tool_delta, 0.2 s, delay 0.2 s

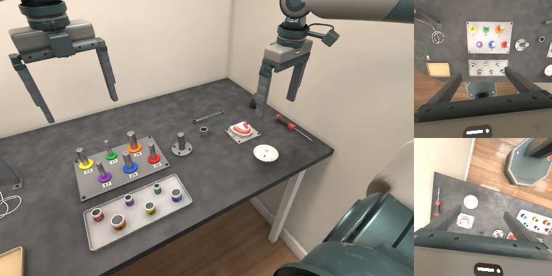R 194 341 551, 0 100 0, -78 0 -63, 128. L -280 276 444, 0 100 0, 77 0 63, 128. Camera 618, 0 64 77, 100 0 0

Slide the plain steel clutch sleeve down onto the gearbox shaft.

R500500511 L500500512
